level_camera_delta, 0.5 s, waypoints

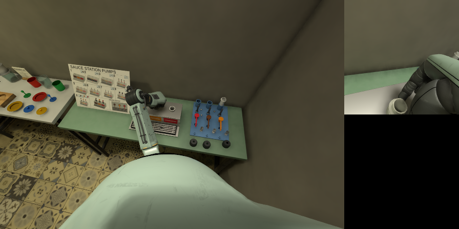R -103 707 550, -12 98 19, 82 -1 57, 17, tips 19 31 148, 20 81 150, 8 54 76, -14 52 68. Base. Head -8 56. Camera 845, 0 83 56, 100 0 0

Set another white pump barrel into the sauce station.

R500503500500500500486t500501500i500499500m500500500r500500500 B500500500
